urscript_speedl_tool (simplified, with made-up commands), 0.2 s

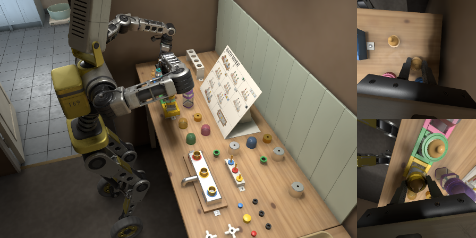R -68 951 1174, 0 100 0, 58 0 81, 49. L -142 1011 1608, -34 94 -2, -8 0 100, 27. Base. Camera 1076, -2 69 72, 100 3 0

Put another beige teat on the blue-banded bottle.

right: speedl(in_tool([0.000, 0.000, 0.000, 0.00, 0.01, 2.21]), a=5)
right: rq_move(155)
left: speedl(in_tool([0.087, -0.087, -0.224, 0.00, 0.00, 0.00]), a=5)
left: rq_move(199)
set_base([0.000, 0.000, 0.00])
